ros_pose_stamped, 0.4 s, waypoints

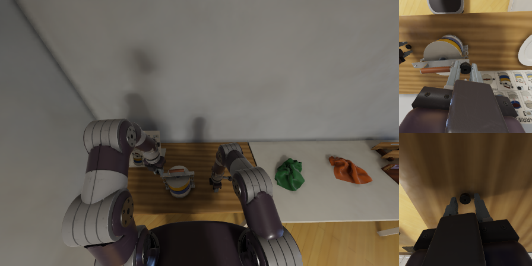R 432 -119 26, -2 -1 -100, 99 12 -2, 41. L 415 221 281, -1 0 -100, 21 98 0, 26. Base. Camera 26 -1 956, 72 -1 -70, -2 -100 0
right_pose: {position: {x: 0.4318, y: -0.1186, z: 0.0262}, orientation: {x: -0.663, y: -0.749, z: 0.009, w: 0.005}}
right_gripper: {position: 0.0405}
left_pose: {position: {x: 0.4148, y: 0.2211, z: 0.2813}, orientation: {x: -0.105, y: -0.994, z: 0.000, w: 0.007}}
left_gripper: {position: 0.0257}
base: {forward: 0.0000, left: 0.0000, turn_left: 0.000}

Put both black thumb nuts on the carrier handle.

right_pose: {position: {x: 0.4316, y: -0.1184, z: 0.0173}, orientation: {x: -0.664, y: -0.747, z: 0.006, w: 0.003}}
right_gripper: {position: 0.0375}
left_pose: {position: {x: 0.4145, y: 0.2211, z: 0.2814}, orientation: {x: -0.105, y: -0.994, z: 0.000, w: 0.007}}
left_gripper: {position: 0.0000}
base: {forward: -0.0006, left: -0.0004, turn_left: 0.000}
